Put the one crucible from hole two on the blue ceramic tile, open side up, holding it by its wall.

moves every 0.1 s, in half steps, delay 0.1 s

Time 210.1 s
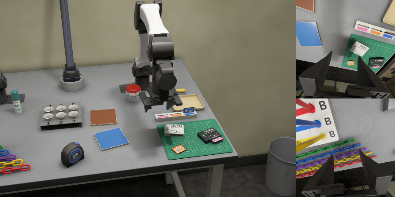C532 R365687503501600502598498518075 L508690531498600501598502519075

hold
L484500500497506503500
L456498499491518506496
L424498501488530511500
L392496505485542514489
L367488505482552517500
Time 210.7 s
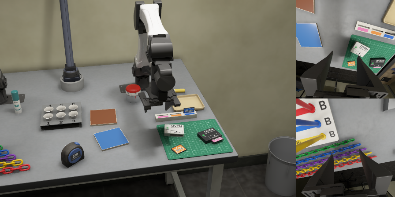C532 R365687503501600502598498518075 L506691532498600501599502516071

L355484506478556520490
L350484510478558520500
L347490515481560521490
L344496513483560521500
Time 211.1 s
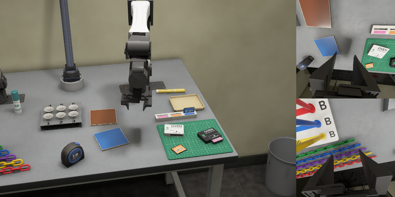C532 R365687503501600502598498518075 L488690533491600497599509492050

L341504508485560520489
L340508506485560520500
L339510506485560520490
L339516508487562522500
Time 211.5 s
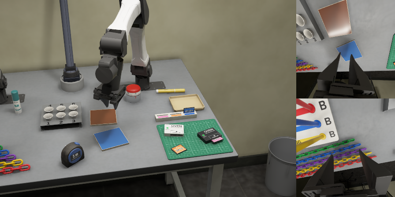C532 R365687503501600502598498518075 L466690536483598495592514464029

L339522506487562522497
L340530504489560521500
L341532501487558520500
L353532498486546518500
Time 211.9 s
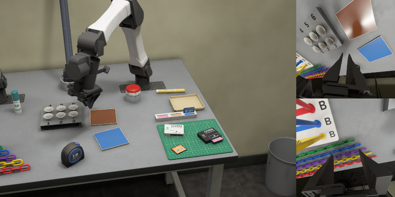C532 R365687503501600502598498518075 L446692539475597497578518440016

L373534497489532513500
L398534497492520510500
L421532498498510507500
L442524498500504506500
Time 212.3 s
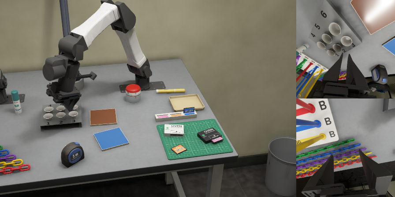C532 R365687503501600502598498518075 L428697541470595499563519425016

hold
L470506495
L476502494
hold
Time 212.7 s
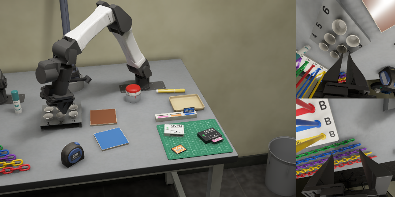C532 R365687503501600502598498518075 L424700542470595500562519424016

L480506493498500507500
L482512494495500512500
L485530498494500510500
L491556506499500504500
L496562516504500501500
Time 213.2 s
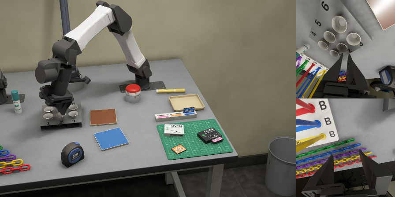C532 R365687503501600502598498518075 L423701541468595498561519423016

L492550517506500500500
L487538514
hold
hold
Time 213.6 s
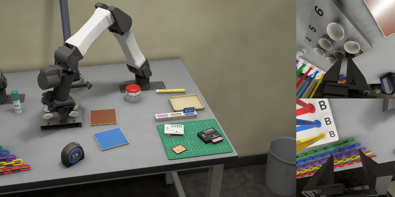C532 R365687503501600502598498518075 L423706542469595499562519424016

hold
L493524512506500500484
hold
hold
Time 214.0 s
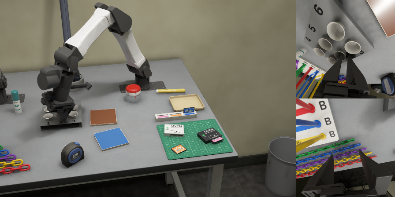C532 R365687503501600502598498518075 L423707542468595499561519424012

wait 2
L494502510504500501500
L497472505500500502500
L502450501498498500500
L508436500500496498500
L515420496498492499500
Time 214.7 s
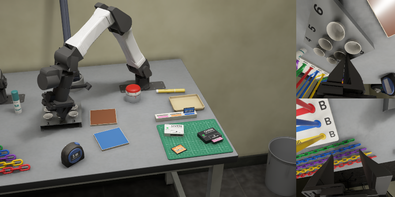C532 R365687503501600502598498518075 L423707542468595499561520424003

L523410492498486500500
L547418484496480501500
L582432473499474502500
L614448452497468503500
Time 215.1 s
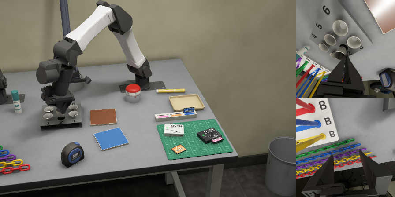C532 R365687503501600502598498518075 L424700542469595499563520425003

L632464435495462505500
L642490435499460504500
L644516440504460501500
L638532442504462501500
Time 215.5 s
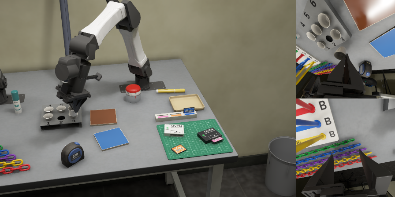C532 R365687503501600502598498518075 L441694533468594490576519438003

L632538441502462501500
L616540445499466502500
L597542450499472504500
L573546463501480504500
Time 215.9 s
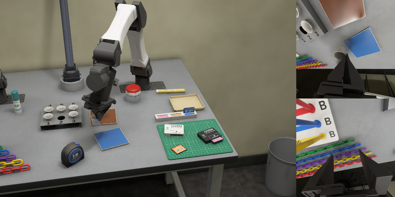C532 R365687503501600502598498518075 L461698524472595486588519456003

L551548474
L532546488
hold
hold
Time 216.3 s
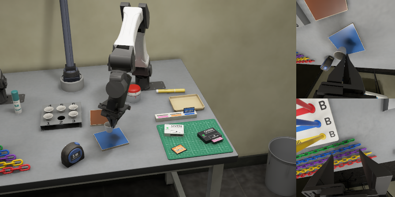C532 R365687503501600502598498518075 L471701520474595482592519465003

L500520500503502503500
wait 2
L498526499504500499500
L498538499502500493500
L498548499501500489500
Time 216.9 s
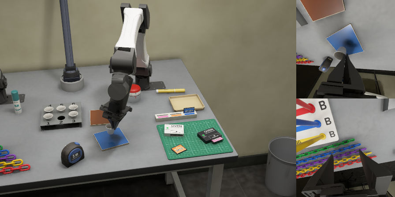C532 R365687503501600502598498518075 L472702519474595482592519465003

L498554499501500487500
L499552502
L497548505504498493500
L499538504
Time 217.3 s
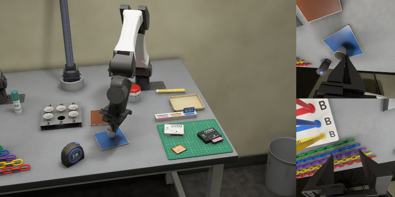C532 R365687503501600502598498518075 L472706519476596483592516464003

hold
L499526504
hold
L499526504503498497513
hold
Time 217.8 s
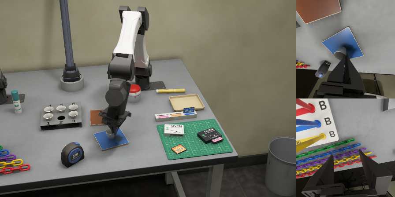C532 R365687503501600502598498518075 L472708520477596483592516464003

hold
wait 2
L503502503501500498500
L508470500500500500500
L510446499500502502500
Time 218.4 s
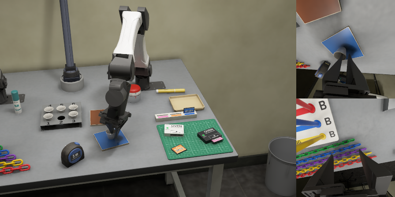C532 R365687503501600502598498518075 L472708519477596482592515464016

L513430503500502502524
L511412503
L516402513499502504540
L521398524499502504535
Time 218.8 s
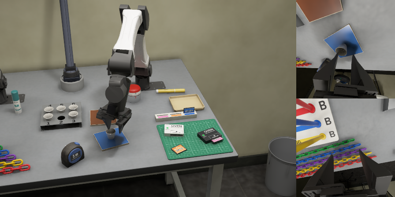C532 R365687503501600502598498518075 L473703519477596483592516464051

L522396529
L523408533
L518430539
L513452536
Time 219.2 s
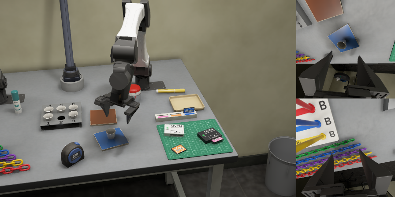C532 R365687503501600502598498518075 L476692522477596483592516465075

L509468529
hold
hold
hold
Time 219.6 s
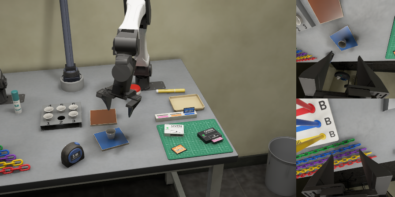C532 R365687503501600502598498518075 L477689524477596482592516464075

hold
L502492514
hold
hold
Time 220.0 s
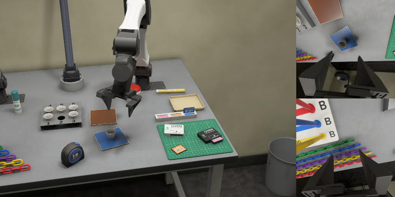C532 R365687503501600502598498518075 L477689524477596483592516464075

hold
hold
hold
hold
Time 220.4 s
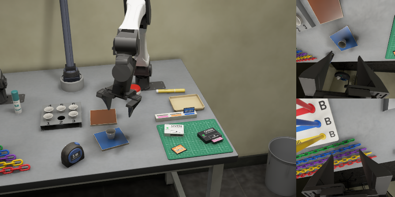C532 R365687503501600502598498518075 L477689524477596483592516464075

done
